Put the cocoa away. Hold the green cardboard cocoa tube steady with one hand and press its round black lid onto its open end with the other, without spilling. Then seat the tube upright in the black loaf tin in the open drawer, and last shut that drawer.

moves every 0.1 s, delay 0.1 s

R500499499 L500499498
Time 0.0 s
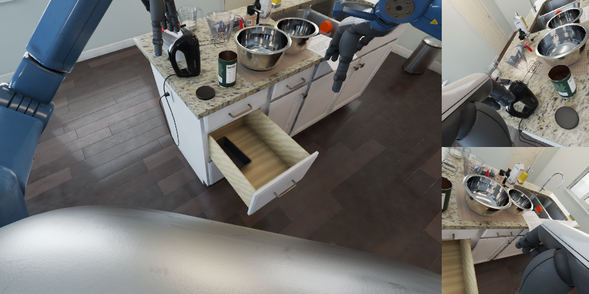C553 R587593395500600500518500598136t521485675i530648677m506649678r482650673l460647646e664552288 L453586428500600500482500402136t521516675i530351677m506351678r482350673l460353646e378588337

hold
L500499499i501500500m501500500r500515502l500503502
Li503500500m502500500r500559491l502532509
Lm503500500r502584458l508576494
Li503500500r504573424l510587455
Lr502534433l507555431
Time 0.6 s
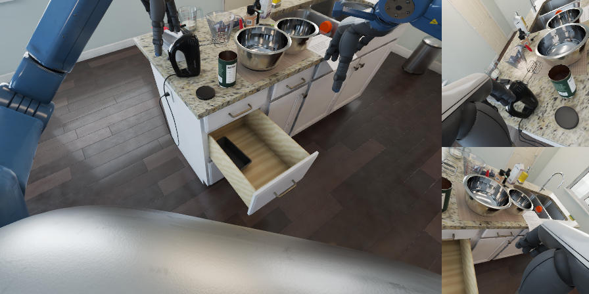C553 R587593395500600500518500598136t521485675i530648677m506649678r482650673l460647646e664552288 L453586428500600500482500402136t521516675i532352677m508351678r483409662l463389655e378588337

Lr501507463l502517447
Lr501500490l500499478
Li500502501r501500497l501499495
R497499500501502501500t500503501i500497501m500496500r500496500l500497501 L502503500t500496501i500507501m500504500l501499497
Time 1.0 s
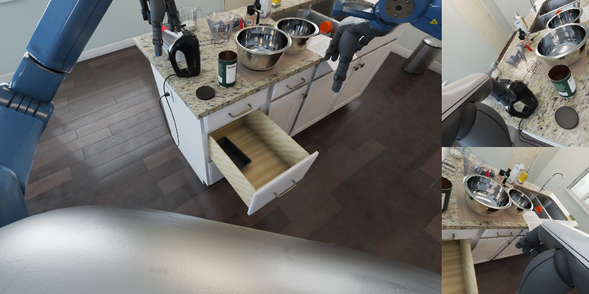C553 R587593395500600500517500598136t521485675i530648677m506649678r482650673l460647646e664552288 L453586428500600500483500402136t521516675i534352677m509351678r485443595l469445587e378588337

R491499504501506502500t500507501i500493501m500493500r500493500l500495503 L506508502t500493502i500510501m500507500
R484500508501510504500t500510501i500490501m500490500r500490500l500493504 L511516504500499500500t500490501i500511500m500510500
R478501513501514506500t500511500i500490500m500489500r500490500l500494503 L515523507501498500500t500490500i500504499m500511500
R474502516503516507500t500501500i500501500m500499500r500494500 L518528509501498500500t500491500i500504500m500505500
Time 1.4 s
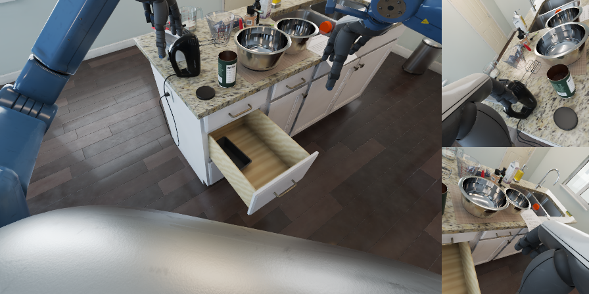C553 R583593397496600501525500597129t521492677i530641678m506642678r482643673l460643648e661552292 L455590429500600500483500401128t522509677i534362678m509358678r486443594l470444585e380590338

R472502516504517506500t500506501i500498500m500498500r500494500l501496502 L518528509t500497500m500505500
R472503515505517506500t500503500m500498500r500499500l500504498 L519528508501499500500t500499500m500501500
R471504515506517506500m500495500r500498500l500501500 L518527508501498500500t500495500i500503500m500503500r500500499l500500499
R471507514507516506500i500497500m500496500r500499500l500498501 L519527508501498500500t500499500i500501500r500499500l500501500
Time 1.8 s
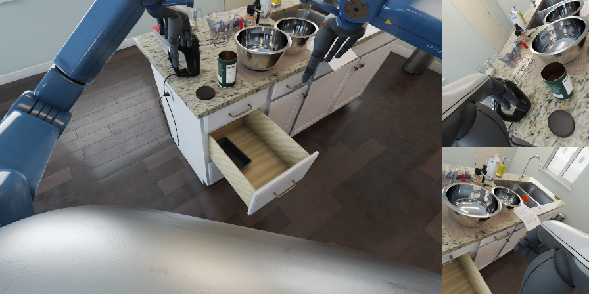C553 R572594404487599508549499587117t521499677i530636678m506637678r482635673l461638651e653555302 L463602433500600500485500401115t522502677i534366678m509365678r486443594l470444585e385595338

R470508514507516505500t500504500m500498500l500497502 L519528508501498500500t500497500i500501500m500503500
R471511515508516505500t500510501i500494500m500497500 L518528508t500502500i500499500m500501500r500500501l501500501
R470513515510515505500t500499500i500499500m500499500l500499500 L518528508501498499500
R470516515511514506500t500497500 L518528508501498499500
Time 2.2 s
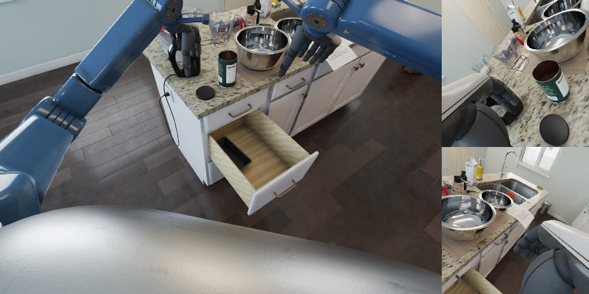C553 R559597412482596522569497573109t522503677i530633678m506633678r482634673l461635652e642559312 L471615438500600500488500401110t522499677i534368678m509367678r486443594l470445585e392601339

R470517514512513506500l500499501 L518529508502498500500
R470520514513512506500l501497501e473517517 L516529507
R470522514514511506500l501498501e474506517 L514528505
R471524514515510507500l500501500e474499517 L510523504e509507500
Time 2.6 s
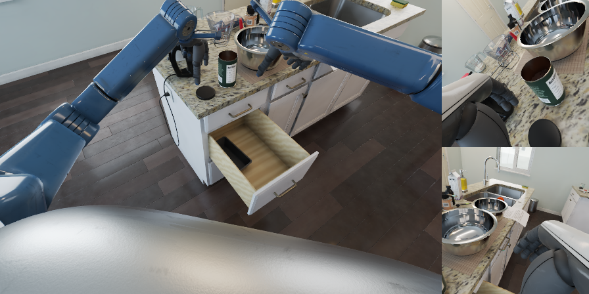C553 R546605419479589541582493557111t521501677i530633678m506633678r482634673l461634652e631567320 L478628442500600500490500400112t522500677i534367678m509367678r486443594l470444585e398606339

R471525513515509507500l500501500e473496517 L507517502
R472527513515508508500l500501500e471496517 L504507500
R472528513516507509500e469495517
R473530513516506509500e467493517 L500499499
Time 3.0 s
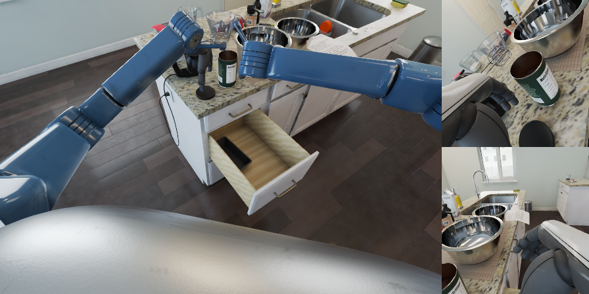C553 R533615427477575562590492543111t521500677i530633678m506633678r482634673l461634652e620565326 L481636443500600501490501400112t522500677i534367678m509367678r486443594l470444585e400608339

R474531513516504509500e462492518 L500498499500499500500
R475531514515503509500e462504515
R476530513514502509500e460504514
R481525509511501508500l499502499e462495513
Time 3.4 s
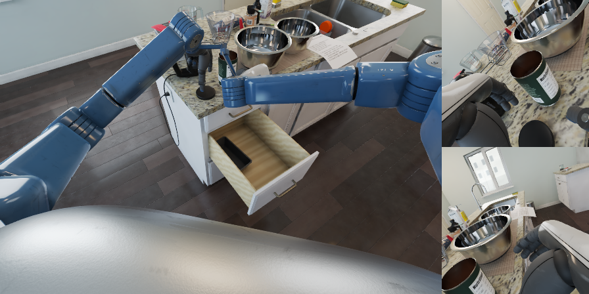C553 R521628434473555579593496536111t521500677i530633678m506633678r482634673l461633653e605563333 L481636443500600501491501400112t522500677i534367678m509367678r486443594l470444585e401608339

R488515506508501506500e469491510
R495507503504501503500e480494506
hold
hold
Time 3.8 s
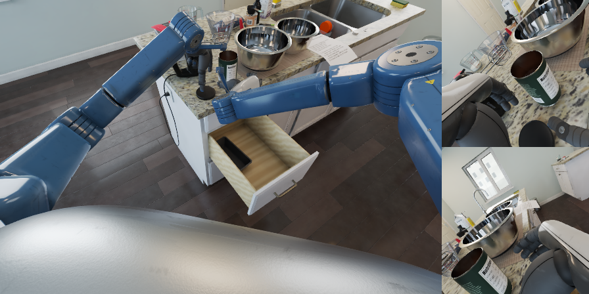C553 R514635438469541586594500534111t521500677i530633678m506633678r482634673l461631653e593561337 L481636443500600501491501400112t522500677i534367678m509367678r486443594l470444585e401608339

hold
L501499499
hold
hold
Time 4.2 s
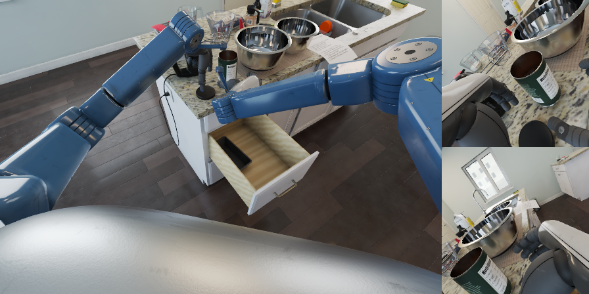C553 R514635438469542585594500534111t521500677i530633678m506633678r482634673l461631653e593560337 L481635443500600501491501400112t522500677i534367678m509367678r486443594l470444585e401608339

R501498497 L501498498
hold
hold
L501498498
hold
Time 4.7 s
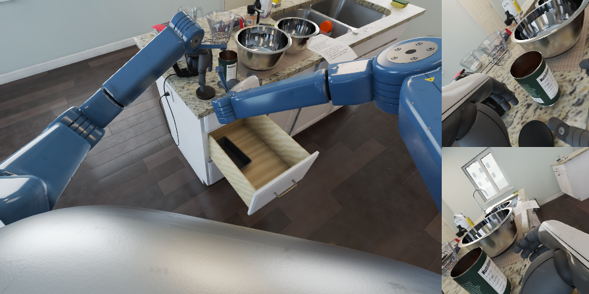C553 R514635438469542585594500534111t521500677i530633678m506633678r482634673l461631653e593560337 L481635443500600501491501400112t522500677i534367678m509367678r486443594l470444585e401608339

L501500498t500499500i500501500m500502500
L500505498t500496500i500504500m500505500
L500511498
L499518497t500496500i500504500m500505500
L499523497t500496500i500504500
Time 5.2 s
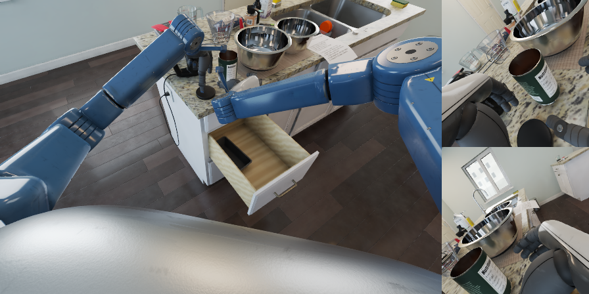C553 R514635438469542585594500534111t521500677i530633678m506633678r482634673l461631653e593560337 L481638443500600501491501400105t522497677i534370678m509371678r486443594l470444585e400609338

L499524497i500501500r500500499l500500499
L500519498t500493500i500503500m500503500r500500496l500500496
L501513498t499499500i500501500m501500500r499500500l500500499
L501507498t500498500i500502500m500502500r499500500
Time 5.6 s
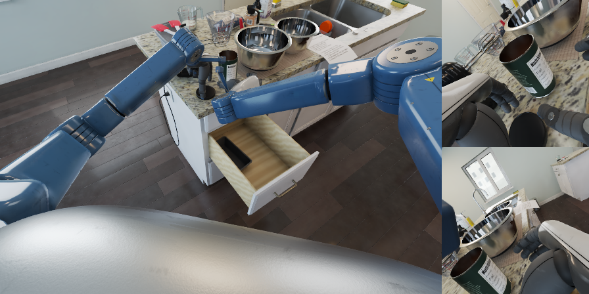C553 R514635438469542585594500534111t521500677i530633678m506633678r482634673l461631653e593560337 L481648442500600501491501400098t522493677i534373678m508374678r486443593l470444584e400613335

L501502499t500502500i500499500m500499500r500500502l500500502
Li500499500
Li500499500
Lt500501500
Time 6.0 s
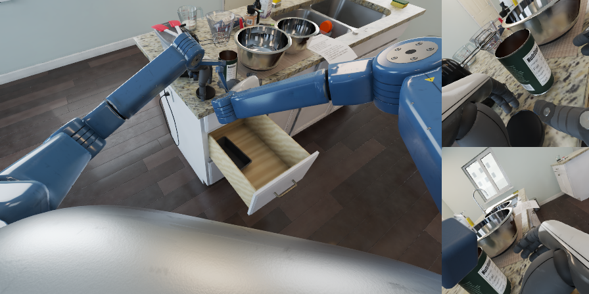C553 R514635438469542585594500534111t521500677i530633678m506633678r482634673l461631653e593560337 L481650442500600501491501400097t521493677i534374678m509375678r486443594l470444584e400614334

Li500501500
hold
L501497498
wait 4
L501500499
hold
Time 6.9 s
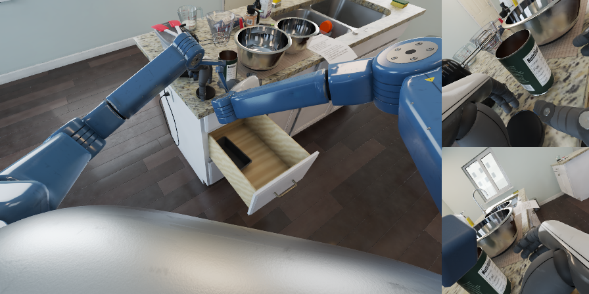C553 R514635438469542585594500534111t521500677i530633678m506633678r482634673l461631653e593560337 L481650442500600501491501400097t521493677i534374678m509375678r486443594l470444584e400614334

L501501499
Lt500499500i500502500m500502500
Lt500495500i500505500m500506500
L500499498t500492500i500508500m500509500
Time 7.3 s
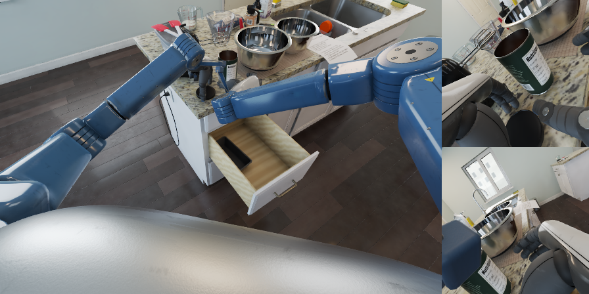C553 R514635438469542585594500534111t521500677i530633678m506633678r482634673l461631653e593560337 L481650442500600501491501400097t521493677i534375678m509375678r486443594l470444584e400615334

Lt500490500i500505500m500505500
L501499499t500497500i500505500m500505500
Lt500501500i500500499m501500500
L501500499t500499500i500502500m500502500r500500499l501500499
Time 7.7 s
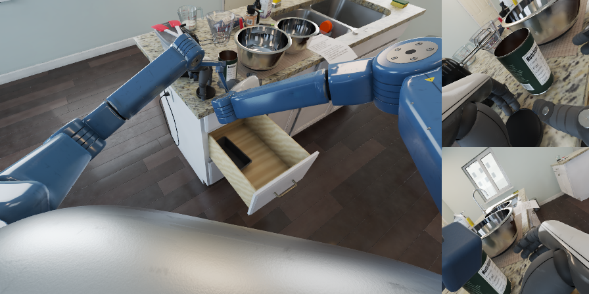C553 R514635438469542585594500534111t521500677i530633678m506633678r482634673l461631653e593560337 L481651442500600501491501400082t521486677i534382678m509383678r486443594l470444584e400615334

Lt500494500i500502500m500502500r500500496l501499496
L500501498t500494500
Lt500494500i500503500m500504500r500500496l501499496
L501501499i500504500r500500496l500499497
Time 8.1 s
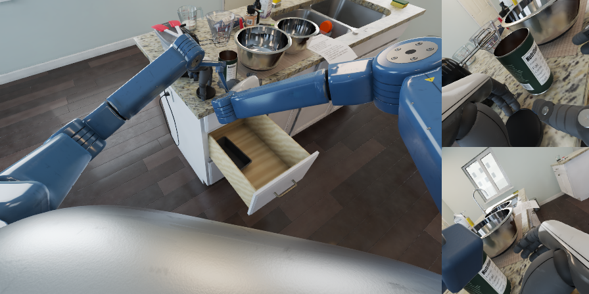C553 R514635438469542585594500534111t521500677i530633678m506633678r482634673l461631653e593560337 L481651442500600501491501400081t521485677i534382678m509383678r486443590l470444581e400615334

Lr500500496l500499497
Lt500494500r500499496l500499497
Ll500499497
hold
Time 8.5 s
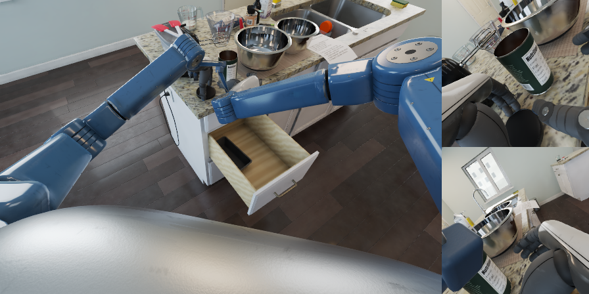C553 R514635438469542585594500534111t521500677i530633678m506633678r482634673l461631653e593560337 L481651443500600501491501400081t521486677i534383678m509384678r486443585l470442577e400615334

Lr499498498
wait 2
L500496498
L501490498500501500500
L502478500t501493499i499504500m500504499
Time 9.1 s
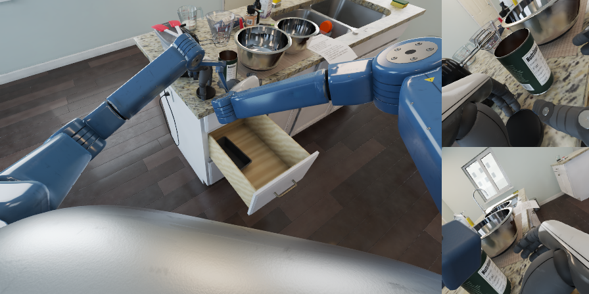C553 R514635438469542585594500534111t521500677i530633678m506633678r482634673l461631653e593560337 L481650442500600501491501400080t521485677i534383678m509384678r486441583l469442575e400615334

L503466501500502500500t500494499i500503500
L505456502500504500500t500502500i500499500m500498500r500502511l501503509
R501498499 L506455503500506500500
R500499500 L505469503
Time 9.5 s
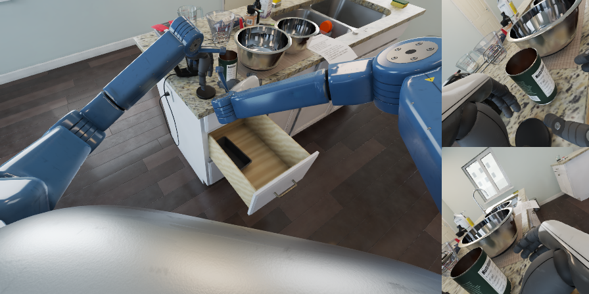C553 R514635438469542585594500534111t521500677i530633678m506633678r482634673l461631653e593560337 L482636443500600501487501401071t521479676i533387678m509387678r486442589l470444580e401610338

R500499500 L502488501
hold
hold
hold
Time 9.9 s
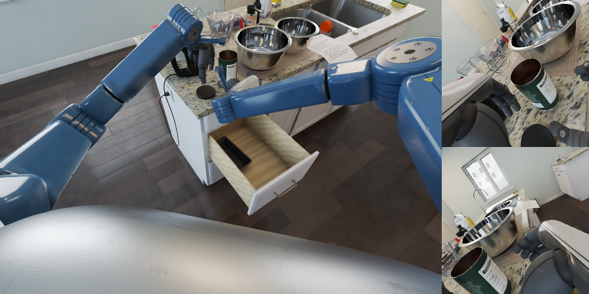C553 R514635438469542585594500534111t521500677i530633678m506633678r482634673l461631653e593560337 L483631444500600501484501401075t521481677i534385678m509385678r486443594l470445584e402607340

L500502498500499500500t500503500i500498500m500498500
L500507497t500506500i500494500m500494500
L499514496500498500500t500509500i500491500m500491500
L498517496500496500500t500510500i500490500m500490500
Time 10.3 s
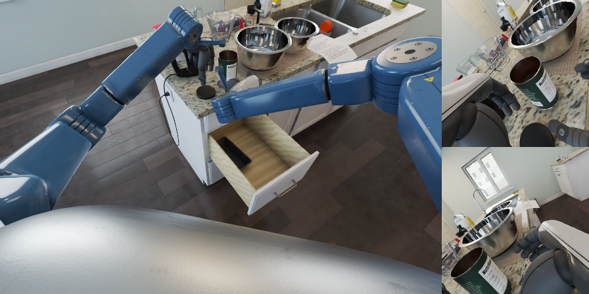C553 R514635438469542585594500534111t521500677i530633678m506633678r482634673l461631653e593560337 L482633444500600501485501401082t521485677i534382678m509382678r486443594l470445584e401608340

L498519496500496500500
L499518497501497500500
L500520497
L500518498
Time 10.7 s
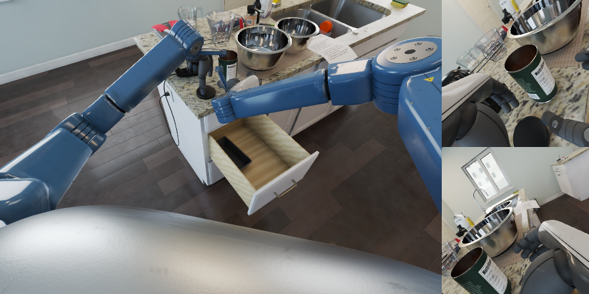C553 R514635438469542585594500534111t521500677i530633678m506633678r482634673l461631653e593560337 L481642443501600501490501400099t521493677i534374678m509374678r486443594l470445584e401612337

L500517498
L500514498
L501510498
L501505499
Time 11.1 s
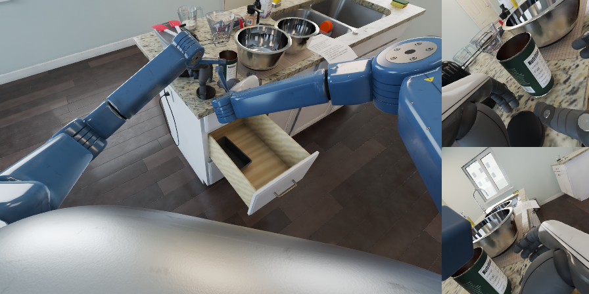C553 R514635438469542585594500534111t521500677i530633678m506633678r482634673l461631653e593560337 L481649443500600501490501400099t521493677i534373678m509373678r486443594l470445584e401615334

L501501499
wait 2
L501499499
L501500499
L501501498
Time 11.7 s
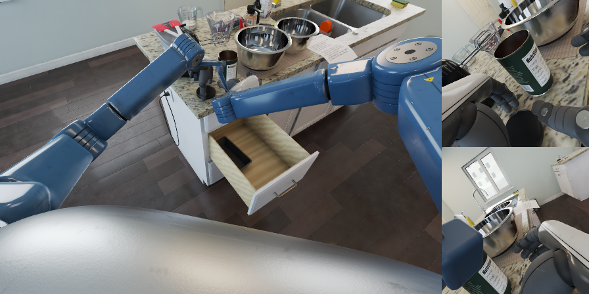C553 R514635438469542585594500534111t521500677i530633678m506633678r482634673l461631653e593560337 L481650443500600501490501400099t521493677i534373678m509373678r486443594l470445584e401616334

L501501498
L501501499
L500501499
hold
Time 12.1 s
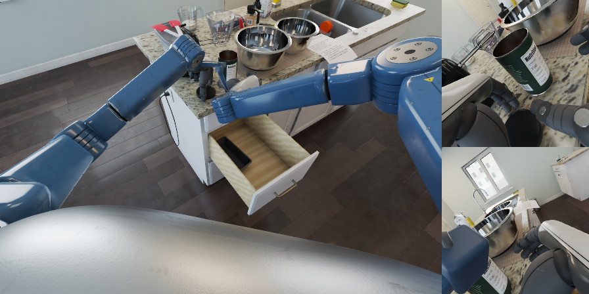C553 R514635438469542585594500534111t521500677i530633678m506633678r482634673l461631653e593560337 L481651443500600501490501400099t521493677i534373678m509373678r486443594l470445584e401616334

hold
L501499499
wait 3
L501500498
hold
L501501499
Lt500496500i500504500m500504500
Lt500493500i500507500m500507500
Lt500489500i500510500m500510500
